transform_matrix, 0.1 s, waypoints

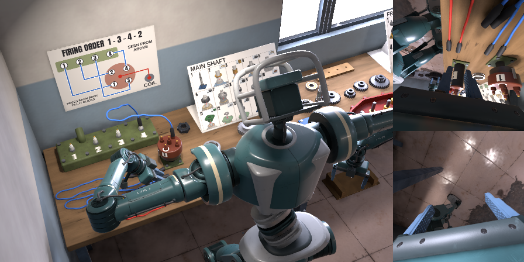R 137 -431 695, 0 0 -100, -70 -71 0, 110. L 310 300 874, 1 -62 -78, 100 0 2, 26. Base. Camera -785 543 2211, 67 -24 -70, -37 -93 -3
right matrix: 0.714 -0.700 -0.001 0.137 -0.700 -0.714 0.001 -0.431 -0.002 0.001 -1.000 0.695; gripper: 0.110
left matrix: 0.010 1.000 0.012 0.310 0.782 0.000 -0.624 0.300 -0.623 0.016 -0.782 0.874; gripper: 0.026
base: 0.000 0.000 0.000

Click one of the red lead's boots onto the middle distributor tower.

right matrix: 0.714 -0.700 -0.002 0.137 -0.700 -0.714 0.000 -0.431 -0.002 0.001 -1.000 0.695
left matrix: -0.035 0.999 0.014 0.303 0.658 0.033 -0.753 0.306 -0.753 -0.017 -0.658 0.818
